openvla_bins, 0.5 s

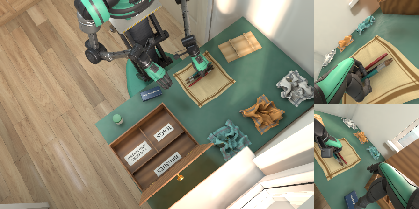R 20 -138 1370, 13 34 93, 82 48 -29, 96, tips 15 -12 123, 21 106 124, 4 106 125, -13 107 122, -28 104 102. L 243 -188 1528, 13 33 94, -59 -73 34, 1, tips 18 -34 106, 19 -56 107, 7 -44 64, -10 -42 58, -21 -42 52. Base. Camera 2203, -12 -33 -93

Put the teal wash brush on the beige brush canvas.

128 128 128 128 128 128 255 128 128 128 128 128 128 128 128 128 128 128 128 128 128 128 128 128 128 128 128 128 12 128 133 130 128 123 129 128 128 128 128 128 128 128 128 128 128 128 128
